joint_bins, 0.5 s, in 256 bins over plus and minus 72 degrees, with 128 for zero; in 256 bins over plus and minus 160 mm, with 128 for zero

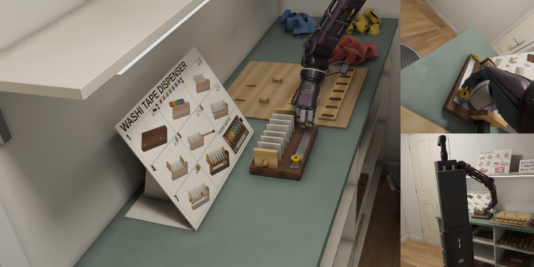R joints -42 50 -5 61 -31 37 49, 122 -448 47, 2 -4 -100, 83 55 -1, 19, tips 12 24 104, 20 55 105, 5 55 105, -8 35 47, -18 35 43. Torso joints 928. Base. Camera 847 486 785, -33 -78 -53, -87 47 -14

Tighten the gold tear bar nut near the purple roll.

120 122 136 140 138 106 138 13 128 128 128 128 128 128 128 128 128 128 128 128 128 128 128 128 128 128 128
